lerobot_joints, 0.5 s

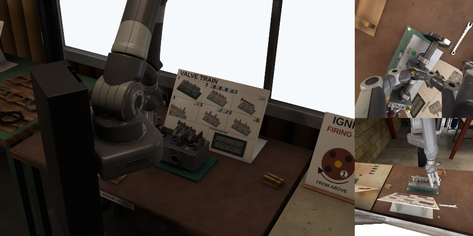R joints -37 35 17 131 -61 11 48, 320 350 158, 9 15 -98, 55 82 17, 6, tips 0 -18 158, 30 118 162, 0 12 159, -30 119 162. Torso joints 932. Base. Camera -316 -1042 1078, 41 76 -51, 88 -47 0
{"j1.pos": -37.0, "j2.pos": 34.5, "j3.pos": 17.1, "j4.pos": 131.4, "j5.pos": -61.1, "j6.pos": 11.3, "j7.pos": 48.4, "grip.pos": 4, "thumb_x.pos": 0.0, "thumb_y.pos": -17.7, "thumb_z.pos": 157.7, "index_x.pos": 30.3, "index_y.pos": 118.0, "index_z.pos": 162.3, "middle_x.pos": 0.0, "middle_y.pos": 11.9, "middle_z.pos": 159.5, "ring_x.pos": -30.3, "ring_y.pos": 119.0, "ring_z.pos": 161.8, "t1.pos": 931.6, "forward.pos": 0.0, "left.pos": 0.0, "turn_left.pos": 0.0}

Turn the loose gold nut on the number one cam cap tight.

{"j1.pos": -56.5, "j2.pos": 34.5, "j3.pos": 1.9, "j4.pos": 127.9, "j5.pos": -42.0, "j6.pos": 17.4, "j7.pos": 87.7, "grip.pos": 0, "thumb_x.pos": 0.0, "thumb_y.pos": -13.3, "thumb_z.pos": 155.7, "index_x.pos": 30.3, "index_y.pos": 110.1, "index_z.pos": 168.1, "middle_x.pos": 0.0, "middle_y.pos": 8.3, "middle_z.pos": 157.9, "ring_x.pos": -30.3, "ring_y.pos": 115.3, "ring_z.pos": 164.0, "t1.pos": 931.3, "forward.pos": 0.1, "left.pos": 0.1, "turn_left.pos": 0.0}
